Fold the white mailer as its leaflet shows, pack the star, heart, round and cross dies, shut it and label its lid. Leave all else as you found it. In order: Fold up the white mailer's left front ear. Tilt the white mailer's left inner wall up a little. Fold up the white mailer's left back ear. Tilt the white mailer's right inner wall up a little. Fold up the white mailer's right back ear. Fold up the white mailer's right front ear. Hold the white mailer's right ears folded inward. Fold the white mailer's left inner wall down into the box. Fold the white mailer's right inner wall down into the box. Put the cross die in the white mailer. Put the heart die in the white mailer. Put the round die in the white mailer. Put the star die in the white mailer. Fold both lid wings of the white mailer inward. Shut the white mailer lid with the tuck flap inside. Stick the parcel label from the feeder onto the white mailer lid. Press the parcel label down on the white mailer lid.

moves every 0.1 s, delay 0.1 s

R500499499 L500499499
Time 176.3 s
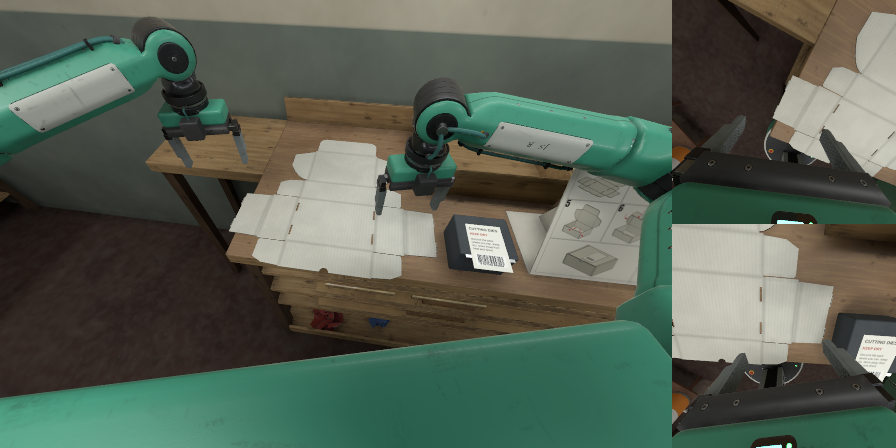C553 R539605337500600500599500512110e629561318 L436593361500600500599500511110e368551298 E494553

E491498
E467491
E433483
E399474
E376468
E366466
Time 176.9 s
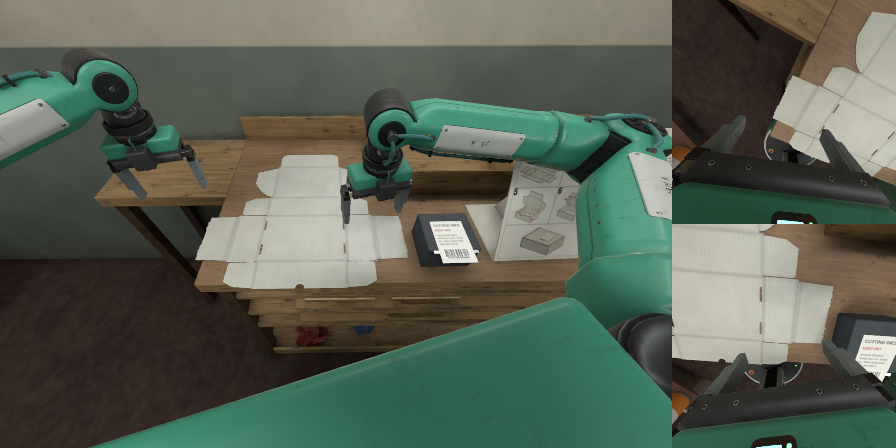C550 R514606342500600500594500533110e607562343 L410594342500600500595500532110e357552266 E481550

E373468
E395474
E430482
hold
hold
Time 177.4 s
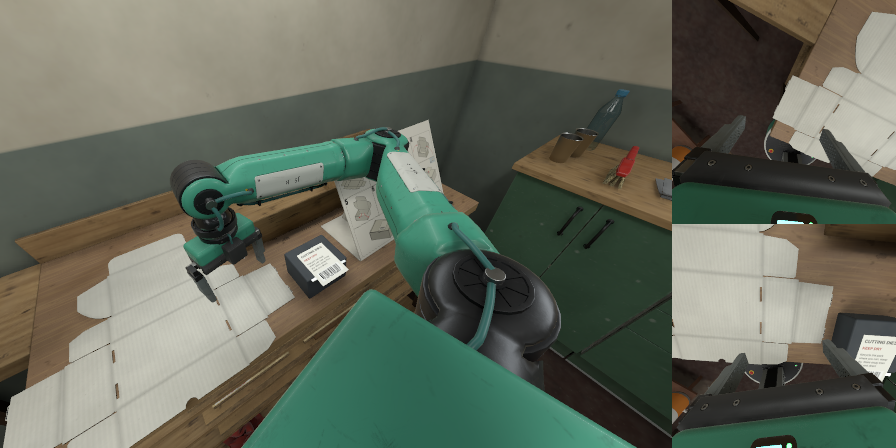C541 R448610327500600500558500582110e523565381 L362597267500600500558500581110e363555174 E446541

hold
hold
hold
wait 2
R501496499e499497500 L501496499e500497501
R501489499e499490500 L501488499e500490502
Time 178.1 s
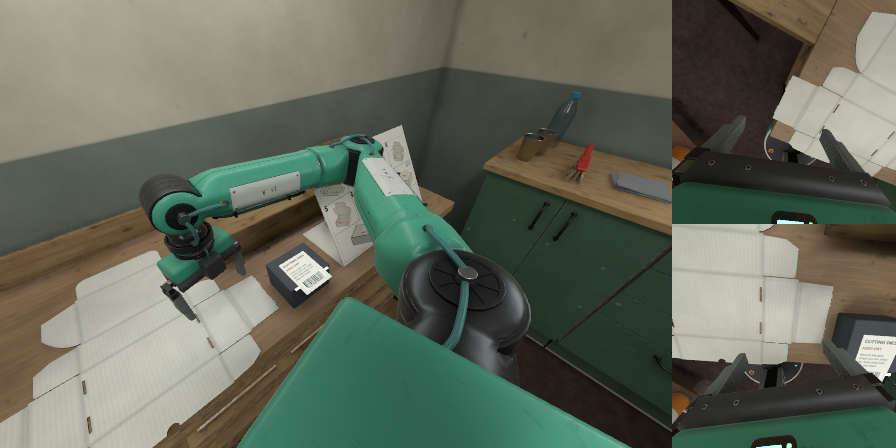C540 R443610324500600500553500585110e515566382 L360597259500600500554500584110e366556167 E443540

R501480499e499485500 L501480499e500485502
R501477499e498482500 L501477499e499482502
R501478499e499481500 L501479499e499481502
R500483500e499481500 L501483500e499482502
R500490500e500488500 L501491500e500487501
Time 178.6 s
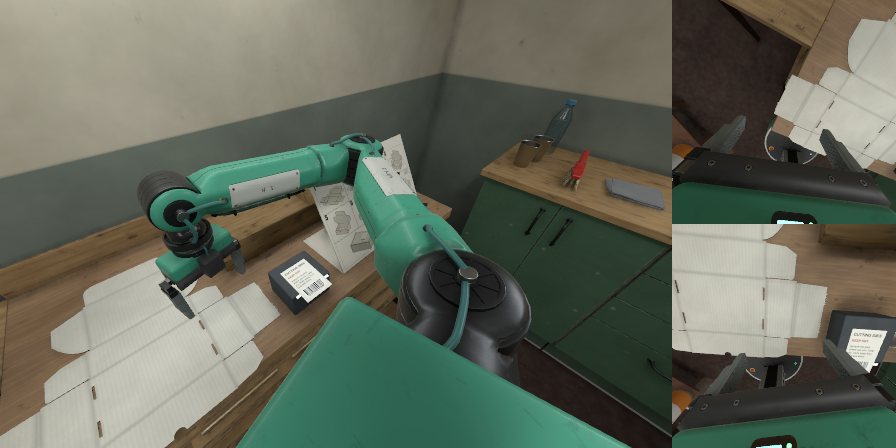C540 R443609324500600500553500585110e515566382 L360596259500600500554500584110e366556167 E443540

R501497499 Le500495501
hold
hold
L501498499
hold
B498504492
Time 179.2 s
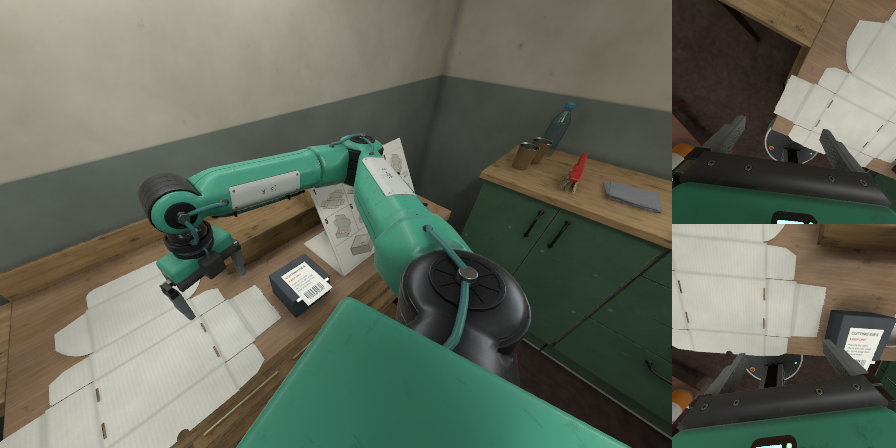C540 R443609324500600500553500585110e515565382 L360597259500600500554500584110e366555166 E443540

B495511477
R501499499 B491520458
B488527446
B486530440
B487529441
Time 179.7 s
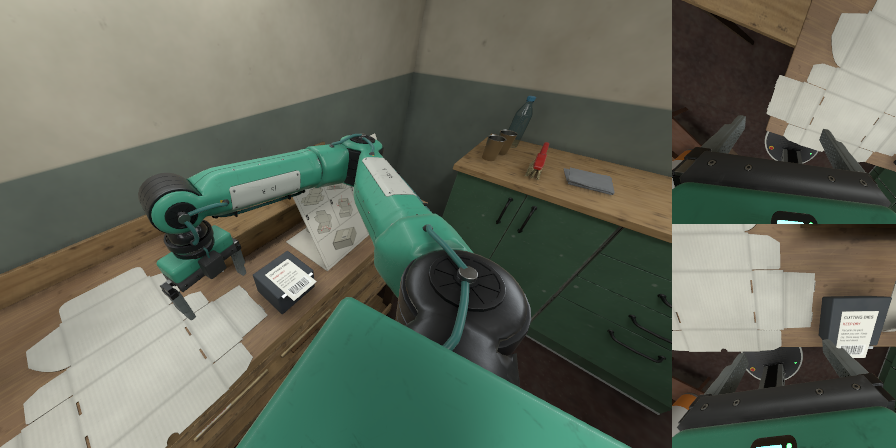C540 R443609323500600500553500585110e515565381 L360597259500600500554500584110e366555166 E443540

B489525449
B492517464
B496508483
hold
hold
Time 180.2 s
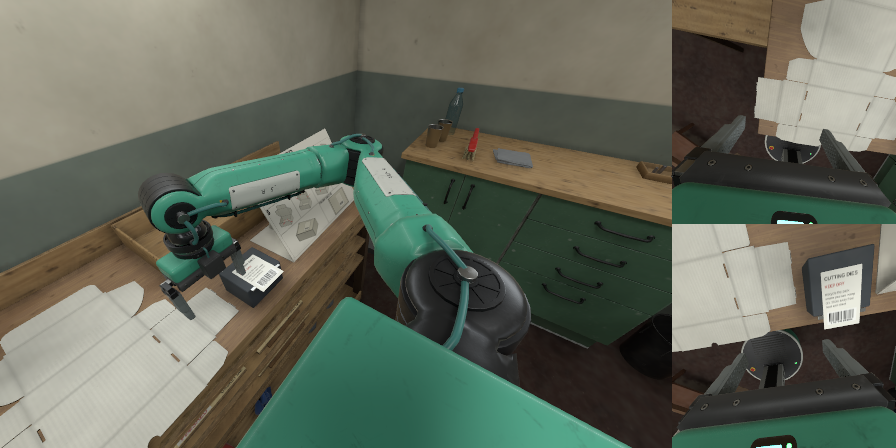C540 R442609324500600500553500585110e515565382 L360597259500600500554500584110e366555167 E443540

hold
hold
hold
hold
hold
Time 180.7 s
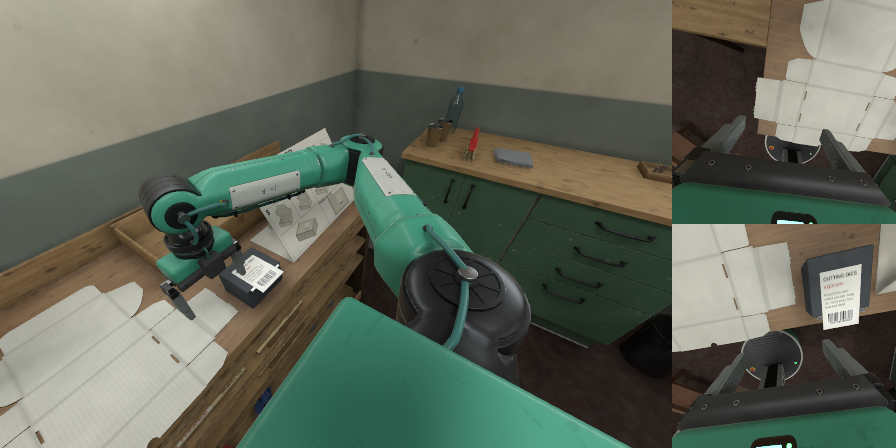C540 R443609324500600500553500585110e515565382 L360597259500600500554500584110e366555166 E443540

hold
E506501
E527505
E558511
E592517
E620522
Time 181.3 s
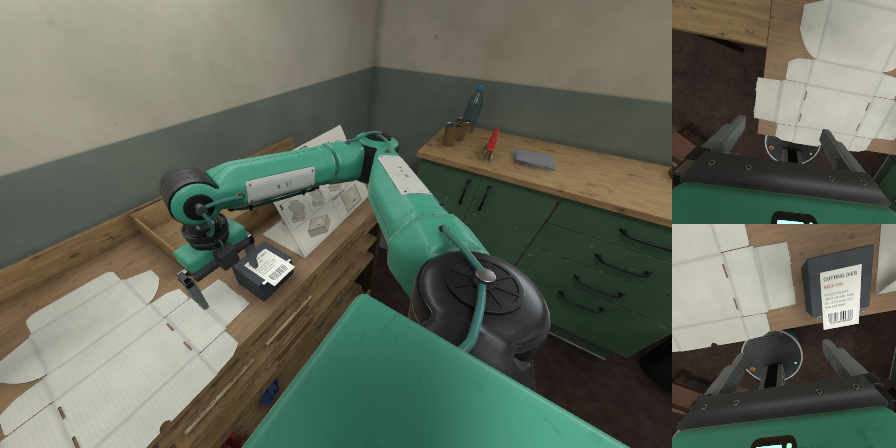C541 R452609329500600500561500579110e529565380 L363596272500600500561500579110e361554179 E448541

E637524
E640525
E628523
E603519
E567512
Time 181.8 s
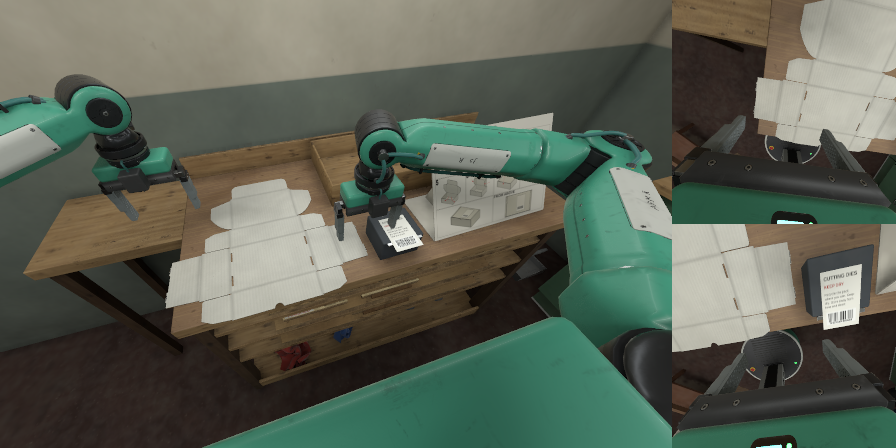C548 R525606340500600500597500524110e618562331 L421594350500600500597500523110e361552279 E487548

hold
hold
hold
hold
hold
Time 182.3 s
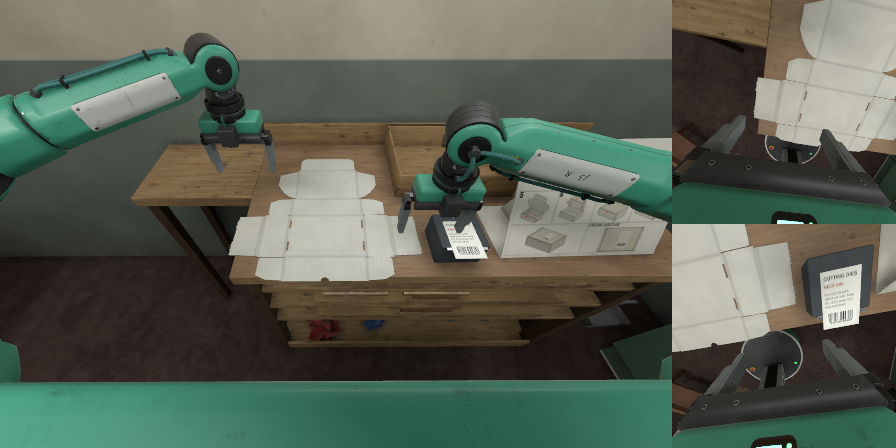C551 R550606332500600500600500501110e638562302 L451593366500600500600500500110e377551311 E500550

hold
R486510513 L497516483500500500460
R471521527 L494533467500500500460
R463527534 L490541460500500500460
R463527535 L490540460500500500460
R465527534501501500500 L493540459500500500460
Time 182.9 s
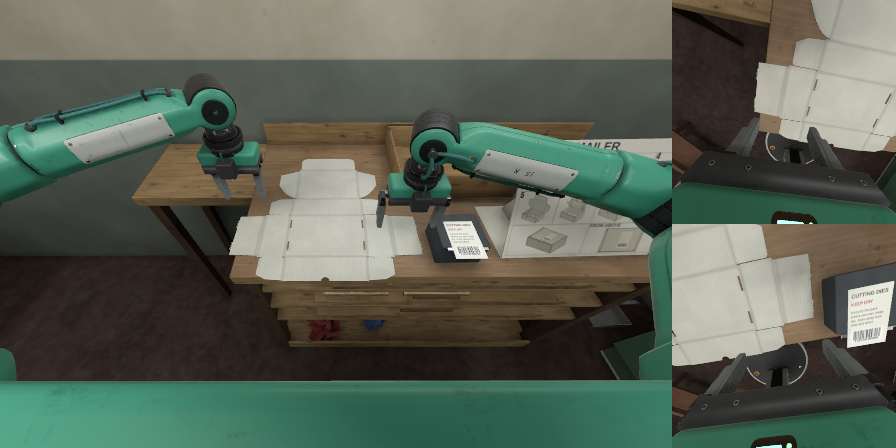C551 R539614343500600499600500501110e629565311 L449607354500600500600500500061e371557306 E500550

R466527533 L494540459500500500460e483516481
R468531530 L494542463500500500469e486514483
R473537526 L495545469
R483545518 L497551480
R492548508 L499550491
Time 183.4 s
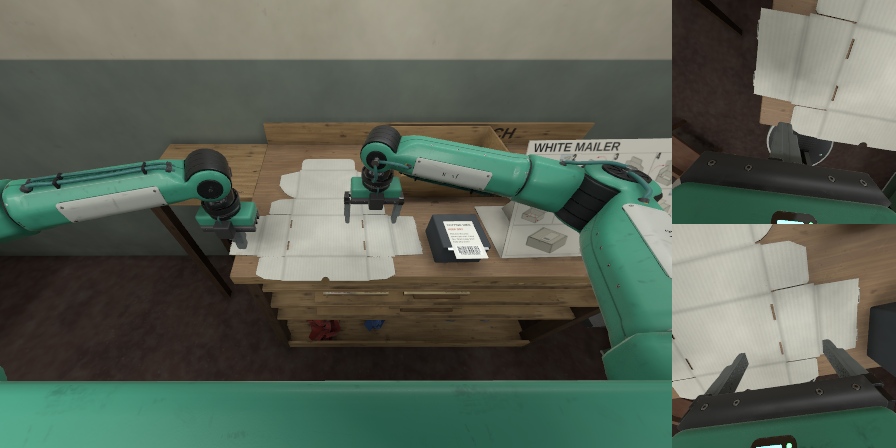C551 R523632359500600499600500500110e610574322 L446630336500600501600500500000e362565296 E500550

R499532502 L500532496
R501511499 L501511498
R501500499
hold
hold
